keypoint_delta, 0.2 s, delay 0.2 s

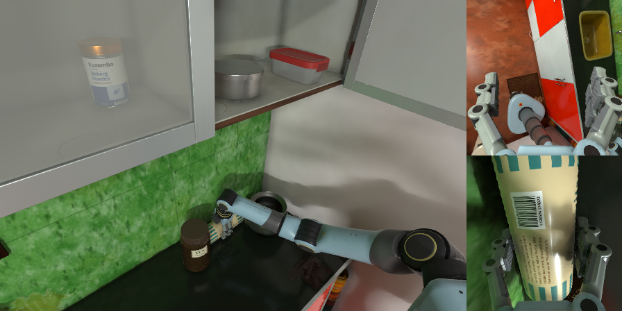R -28 918 770, -13 96 24, 63 26 -73, 74. L 122 315 -365, -59 80 5, -41 -36 84, 104. Camera 952, 2 57 82, 100 -3 0

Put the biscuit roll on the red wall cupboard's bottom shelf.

R506435490499480520479496541 L500500500
